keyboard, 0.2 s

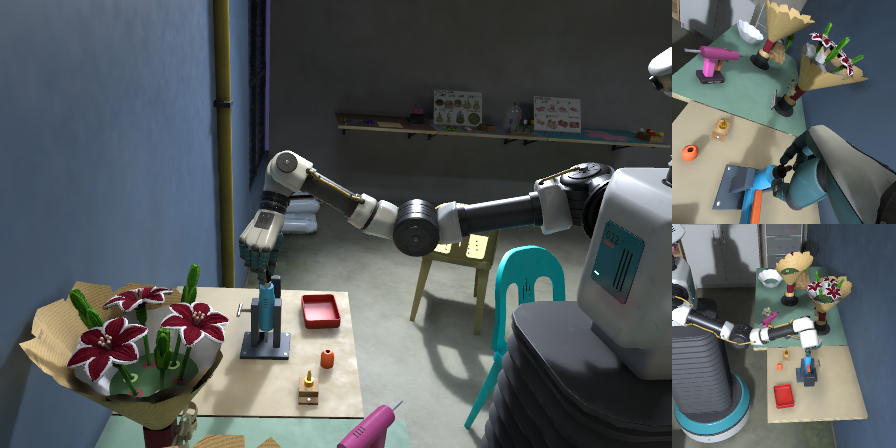R -115 504 870, 0 100 0, -31 0 -95, 11, tips 14 28 124, 15 66 125, 6 43 74, -10 41 65, -21 39 59. Base. Camera 697, 3 39 92, 100 -7 0

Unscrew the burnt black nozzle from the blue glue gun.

> a1 e14
